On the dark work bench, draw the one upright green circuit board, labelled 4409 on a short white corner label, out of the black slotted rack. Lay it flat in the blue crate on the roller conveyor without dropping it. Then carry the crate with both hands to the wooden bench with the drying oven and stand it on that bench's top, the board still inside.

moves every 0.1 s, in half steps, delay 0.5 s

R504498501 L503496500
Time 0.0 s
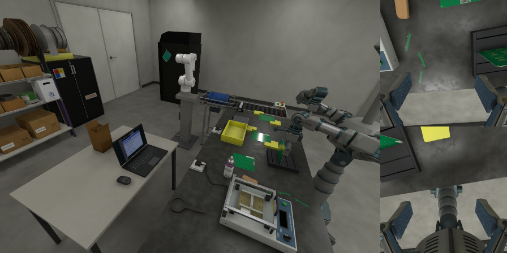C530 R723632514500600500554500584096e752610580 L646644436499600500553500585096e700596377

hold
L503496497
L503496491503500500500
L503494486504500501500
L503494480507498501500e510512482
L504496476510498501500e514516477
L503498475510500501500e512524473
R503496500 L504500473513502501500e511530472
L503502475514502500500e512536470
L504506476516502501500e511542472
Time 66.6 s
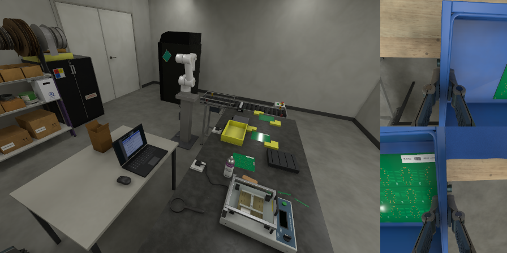C530 R116656239502600499410503543008e060617301 L182656206497600501409497542008e260602217

B503533501
B503527501
B502520500
B501513500
B501507500
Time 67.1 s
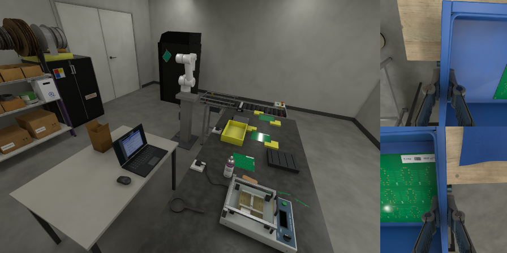C530 R141656225502600499410502543008e086617287 L207657191497600501409497542008e285602202

hold
hold
hold
hold
hold
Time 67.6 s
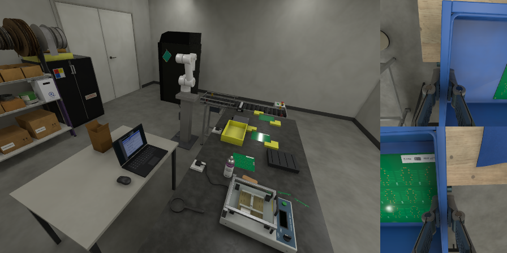C530 R151656219502600499409502542008e097617280 L217657186497600501409497542008e296602196

R496504490 L497504489
R487514476 L487516476
R471530455503498503500 L473532454497500494500
R461542440503498506500 L464544437
R458552434 L461552431
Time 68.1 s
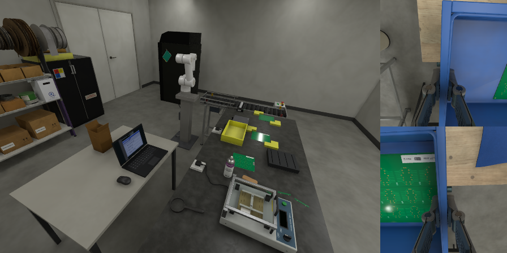C530 R150656219503600499409503542008e098617279 L216656186497600501409497542008e297602195

R461556440 L464556437494500494500e440530484
R468556455501498507500 L473556451e448526488
R477554469 L483556466e459526490
R484554479 L488554475e466528492
R487550485 L491550480e466528492
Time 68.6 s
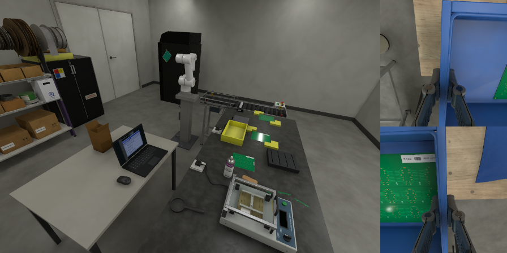C530 R144665207502600500409502542008e100621275 L210665174498600502409497542008e291607192

R489536489 L494536486e472520495
R493522496 L497522492e477514497
R497508500 L500508497e479506499
L504500501496500493500e487500502
Le487498502
